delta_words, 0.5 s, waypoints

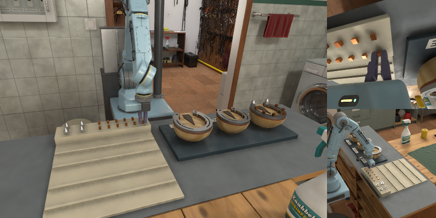R -66 428 775, -1 100 0, 95 1 32, 8. Base. Camera 486, 1 44 90, 100 -3 0

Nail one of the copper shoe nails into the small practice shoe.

R right 16 up 72 near 1 tipaway 0 close 7 B500500500
